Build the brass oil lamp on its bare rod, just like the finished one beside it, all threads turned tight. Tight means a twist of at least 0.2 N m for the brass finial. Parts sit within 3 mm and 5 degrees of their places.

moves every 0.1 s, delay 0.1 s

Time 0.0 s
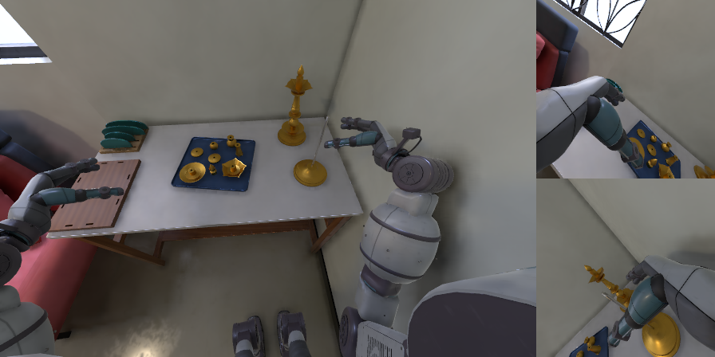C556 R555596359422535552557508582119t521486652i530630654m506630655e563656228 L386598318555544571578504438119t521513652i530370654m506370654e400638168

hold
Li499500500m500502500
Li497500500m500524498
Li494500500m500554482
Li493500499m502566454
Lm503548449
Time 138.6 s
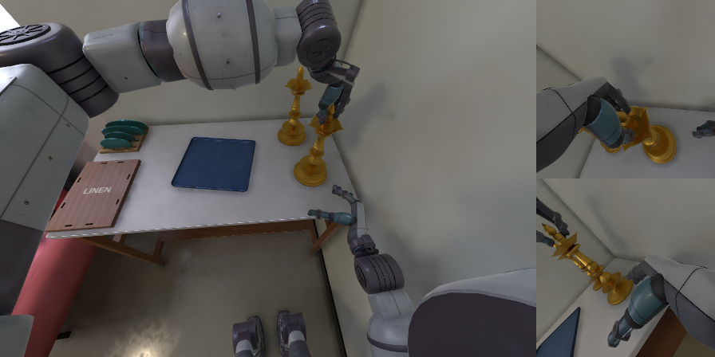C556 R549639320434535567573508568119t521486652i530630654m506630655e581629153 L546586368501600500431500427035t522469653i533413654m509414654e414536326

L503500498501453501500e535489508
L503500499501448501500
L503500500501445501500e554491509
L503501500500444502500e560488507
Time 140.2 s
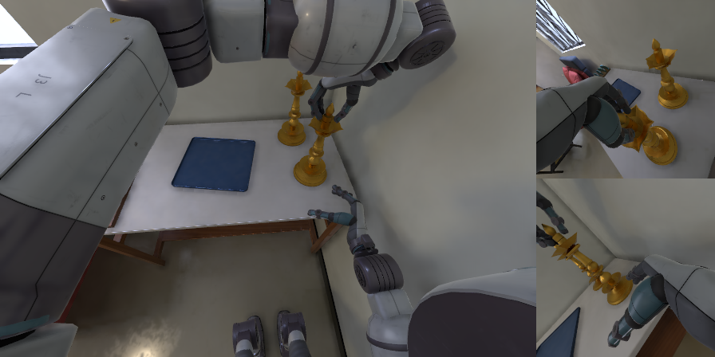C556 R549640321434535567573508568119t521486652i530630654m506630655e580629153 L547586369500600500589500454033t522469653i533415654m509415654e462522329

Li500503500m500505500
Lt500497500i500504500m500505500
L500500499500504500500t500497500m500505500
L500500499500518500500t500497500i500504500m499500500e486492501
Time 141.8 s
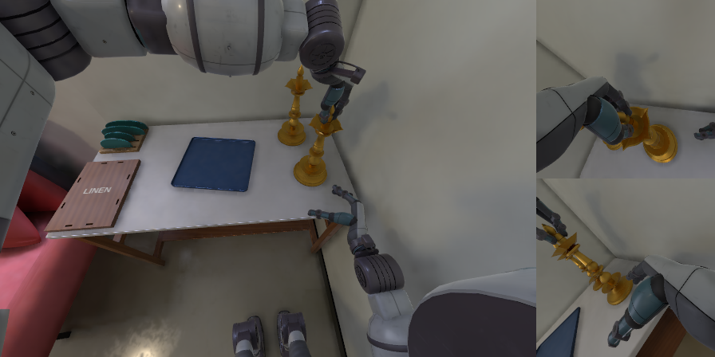C556 R549639320434535567573508568119t521486652i530630654m506630655e580629153 L546586368499600501421500439017t523460652i534422654m509422654e414520325

L499500502499535499500
L500500501498534499500
L502500501498535499500e511552506
L502499501498532499500e516552506
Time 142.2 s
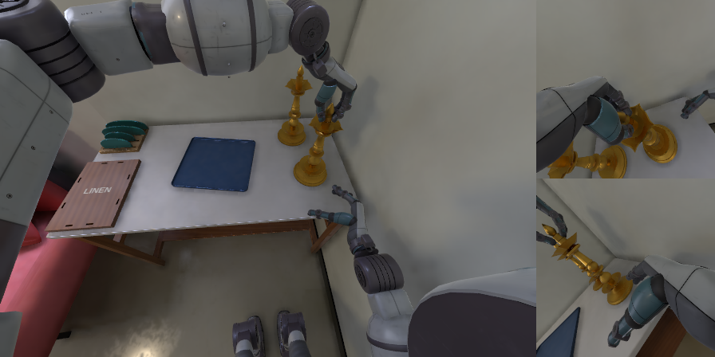C556 R549639321434535567573508568119t521486652i530630654m506630655e580629153 L546586369500600501403500477018t523460652i534422654m509422654e413528325

L502500501498519499500
hold
Lt498483495i499507498
L501499500500500501500
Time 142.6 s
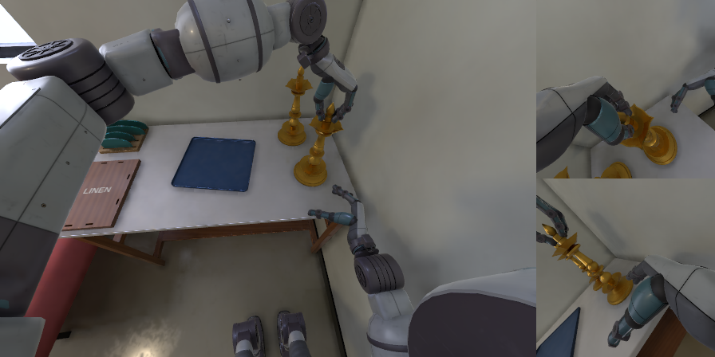C556 R549639320434535567573508568119t521486652i530630654m506630655e580629153 L546586369501600500400501501018t523461652i534423654m509423654e417541327

hold
hold
L501500500499499500500t499489497i499505499m500504498
Lt500497500i500501500m500501500
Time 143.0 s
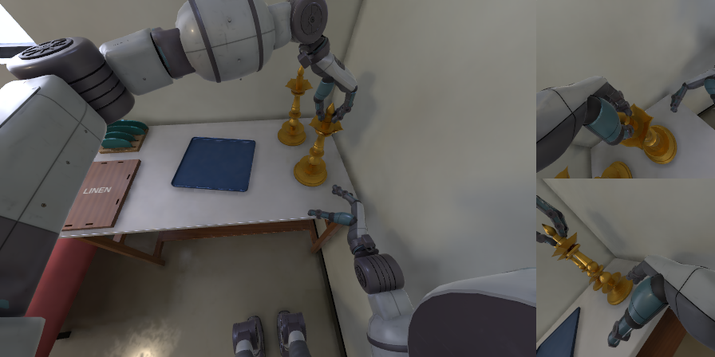C556 R549639320434535567573508568119t521486652i530630654m506630655e580629153 L546586369500600500400500501018t522461652i534423654m509423654e418541327

L501500500500498500500t500501500i500499500m500499500
L501500500500496500500
L500500500500484500500i500499500m500499500
L498500500500471500500t500500499i500498500m500499500
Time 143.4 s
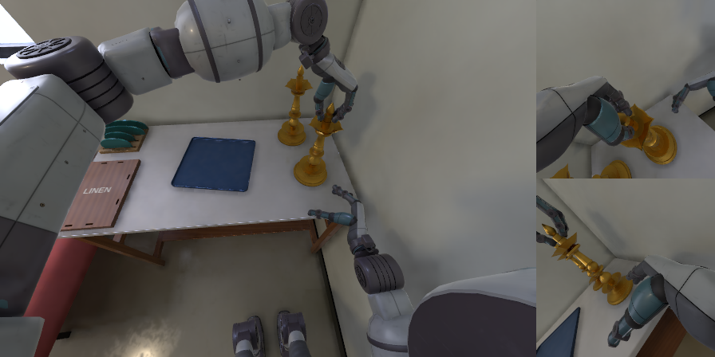C556 R549639320434535567573508568119t521486652i530630654m506630655e580629153 L546586368500600500400500491022t522464653i534422654m509422654e416539326

L498500499500464500500t500502500i500496500m500496500e486479496
L499500498501463500500t500504500i500496500m500496500e493498498
L500500498501463500500t500503500i500496500m500496500e500507500
L500501499501461500500t500501500i500499500m500498500
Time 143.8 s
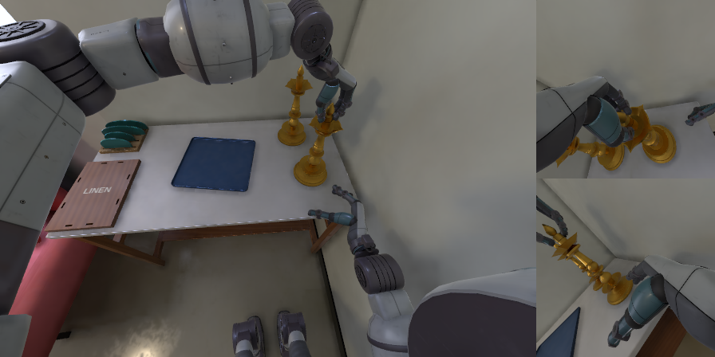C556 R549639320434535567573508568119t521486652i530630654m506630655e581629153 L546586368500600500414500449028t522466653i534418654m509418654e413535326

L501499500501459500500m500498500
L502500499501457501500t500501500i499500500
L503500499501453501500i500499500
L503500500501448501500e545489509
